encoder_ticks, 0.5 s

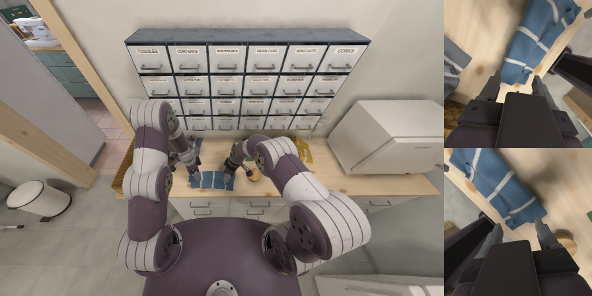R joints -18 7 77 61 16 33 -55, 408 -42 88, 0 16 -99, 86 -51 -9, 70. L joints -3 50 -7 122 30 17 -96, 419 140 89, 0 -14 -99, -94 -33 5, 65. Torso joints 797. Base. Head 0 52. Camera 18 0 816, 62 0 -78, 0 -100 0
1847,2123,2927,2741,2235,2429,1422,70,2016,2621,1964,3438,2386,2238,951,65,797,0,0,2048,2048,2634

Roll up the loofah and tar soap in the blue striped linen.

1835,2196,2911,2669,2241,2442,1253,70,2002,2652,1970,3398,2383,2242,854,65,797,0,0,2048,2049,2634
